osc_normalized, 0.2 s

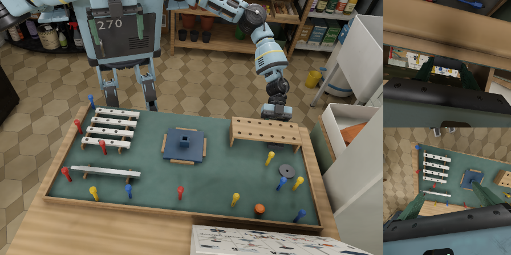R 430 -52 1234, 0 0 -100, 0 100 0, 110. L 645 458 869, 81 -42 -41, 46 89 0, 57. Base. Camera 1129 -112 1630, -61 27 -75, 34 94 7

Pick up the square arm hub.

[0.000, 0.000, 0.000, 0.000, 0.000, 0.000, -1.00, -0.120, 0.062, 0.010, 0.000, 0.000, 0.000, 0.19, 0.000, 0.000, 0.000]
